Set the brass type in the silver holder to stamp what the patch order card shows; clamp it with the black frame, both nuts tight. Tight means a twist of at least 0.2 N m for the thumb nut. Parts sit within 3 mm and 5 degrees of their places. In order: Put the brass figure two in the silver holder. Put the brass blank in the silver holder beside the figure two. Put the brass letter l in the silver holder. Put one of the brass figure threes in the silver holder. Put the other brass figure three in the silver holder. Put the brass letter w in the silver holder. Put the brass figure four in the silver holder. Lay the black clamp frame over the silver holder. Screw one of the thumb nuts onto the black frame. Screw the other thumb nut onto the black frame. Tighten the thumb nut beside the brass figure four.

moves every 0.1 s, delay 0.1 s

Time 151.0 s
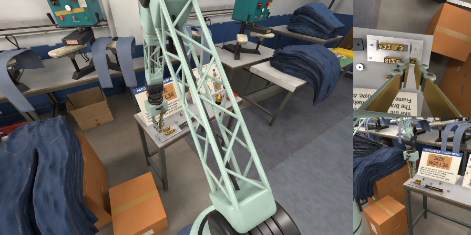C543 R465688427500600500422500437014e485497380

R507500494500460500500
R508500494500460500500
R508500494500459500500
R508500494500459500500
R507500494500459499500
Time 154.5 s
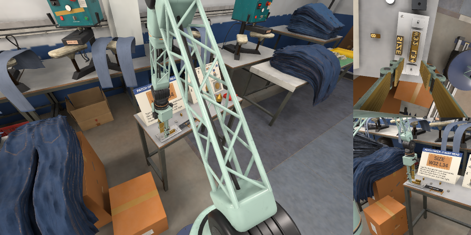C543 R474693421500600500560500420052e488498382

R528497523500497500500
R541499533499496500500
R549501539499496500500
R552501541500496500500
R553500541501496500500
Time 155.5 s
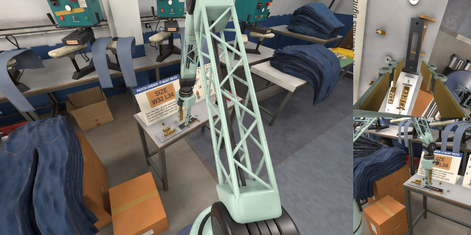C543 R510692450499600499568500427052e518503394

R499503500
hold
hold
hold
R499502500499500501500
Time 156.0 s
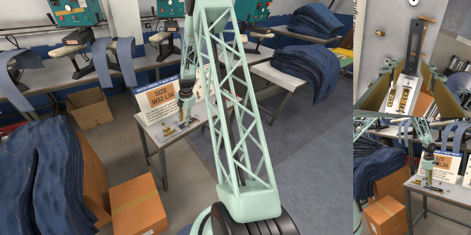C543 R510693450500600500568500427052e518504395

R499503500498500503500
R499507500498500504500
R499509500499500504500
R500511500
R500511499
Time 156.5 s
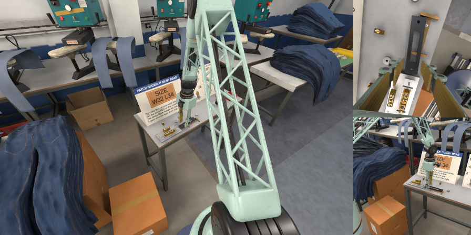C543 R509696450495600498568502427052e520507397

R500510499
R500508499500500500500
R500505500
R500503500
hold
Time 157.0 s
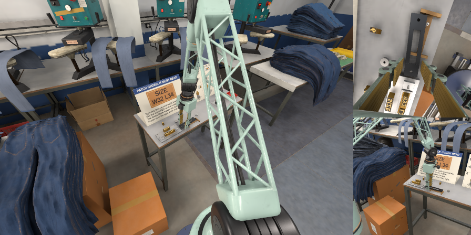C543 R509701450495600498568502427052e520510399

hold
R500499500500500500472
hold
hold
hold
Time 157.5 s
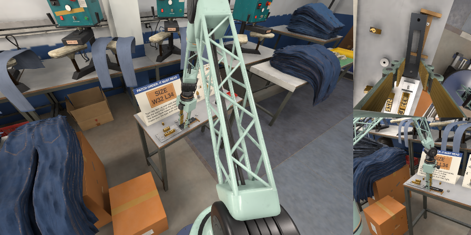C543 R509701450495600498568502427039e520510399

hold
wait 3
R500494500
R500487500
R500479500500500499500
R498477499501500498500
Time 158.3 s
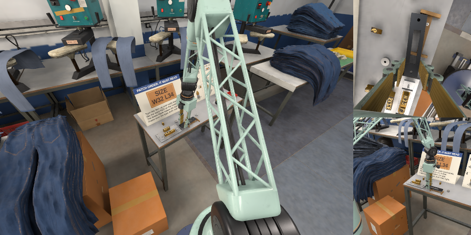C543 R509697450495600498568502427039e520507397

R491484493501501497500
R482493486501501497500
R469500476501502497500
R459500468501503497500
R453498462500504498500
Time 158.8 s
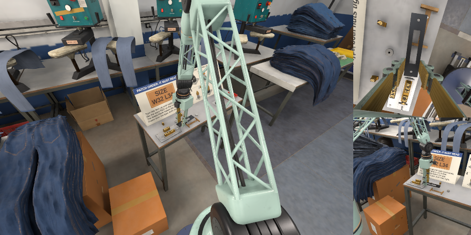C543 R502692444498600500567501426039e513502392

R451499461499504499500
R454500463498504501500
R458500466499504501500
R470500475
R481500485499502501500
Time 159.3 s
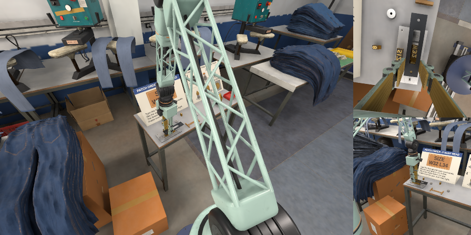C543 R477692423501600501561500420039e490497382

R492503494
R498506499
R500505501499500501500
hold
hold
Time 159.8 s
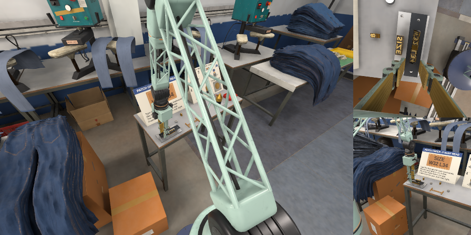C543 R473694421500600500560500420039e488499382

hold
R501501500
R500502500
R500504500
R500505500
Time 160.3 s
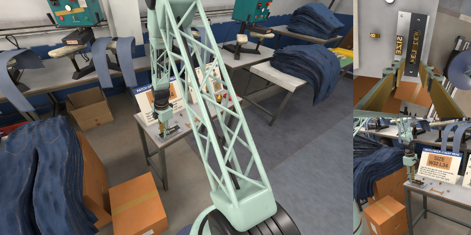C543 R473694421500600500560500420039e488499383

R500506500
R500506500
R500505499
R500503499
R500502500
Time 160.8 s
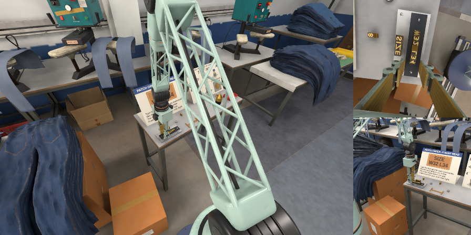C543 R473697421500600500560500420039e488501385

R500502500
R500502500
R500502500
hold
R500501500
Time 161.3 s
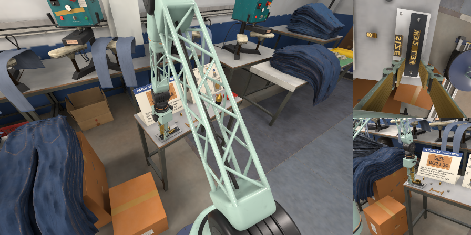C543 R473698421500600500560500420039e487502385

hold
hold
R500501500499500501511
hold
hold
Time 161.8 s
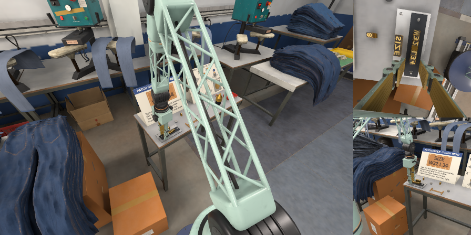C543 R473699421501600501560500420039e487502385

hold
R500496500
R500490500
R501485500500500500488
R502483501
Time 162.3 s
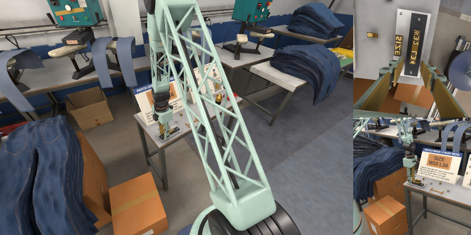C543 R473697421500600500560500420050e488501384

R507487507
R515493515
R526498526
R537501535
R543500542
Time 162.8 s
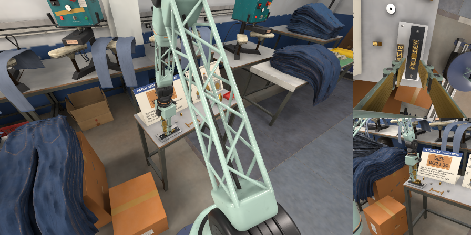C543 R479692427500600500560500420038e494498384

R546501544
R546500544
R547500544
R547500544
R547501545
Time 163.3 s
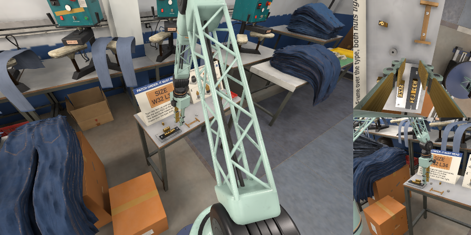C543 R505691451499600498560499420038e517505396

R546501545
R546500544
R545501543
R543501542
R535502534
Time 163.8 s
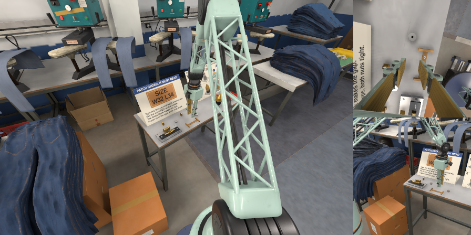C543 R527691472499600498560499420038e531513402

R525502524
R513505513
R505508506
R500509501
R499505500
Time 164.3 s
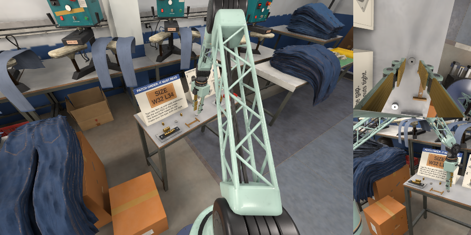C543 R539693483499600499560499420038e538520406

hold
hold
hold
R500508499
R500515499
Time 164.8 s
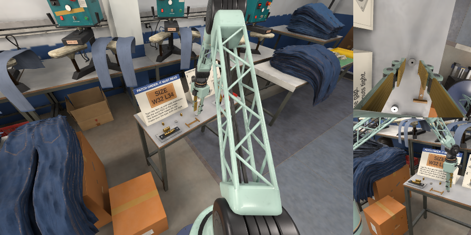C543 R539695483500600500560500420038e538521407

R500517500
R500513500
R500508500
R499506500
R499503500
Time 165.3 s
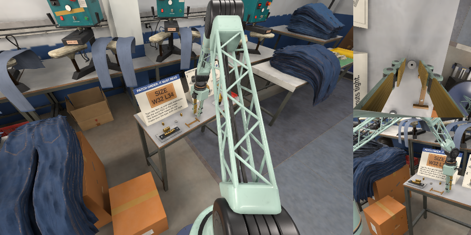C543 R539701483500600500560500420038e538525409

hold
hold
R501500500500500500462
hold
R500500500
